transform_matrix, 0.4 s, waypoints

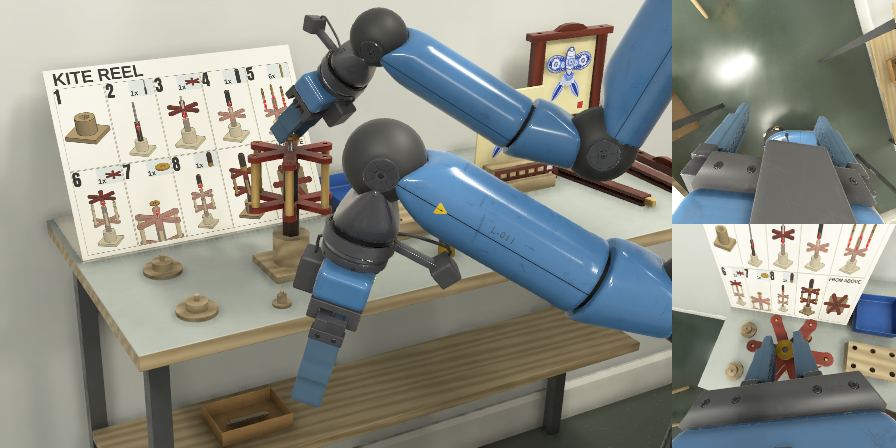R 628 -362 221, 55 -44 -71, -63 -78 0, 27. L 561 171 154, 26 -4 -97, -14 -99 0, 94. Base. Camera 525 1033 675, 2 -92 -40, -100 -3 1
right matrix: 0.550 -0.627 0.552 0.628 -0.443 -0.779 -0.443 -0.362 0.708 -0.001 -0.706 0.221; gripper: 0.027
left matrix: 0.956 -0.142 0.258 0.561 -0.136 -0.990 -0.041 0.171 0.261 0.004 -0.965 0.154; gripper: 0.094
base: 0.000 0.000 0.000

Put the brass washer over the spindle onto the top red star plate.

right matrix: 0.555 -0.627 0.547 0.629 -0.441 -0.779 -0.446 -0.362 0.706 0.006 -0.708 0.219; gripper: 0.021
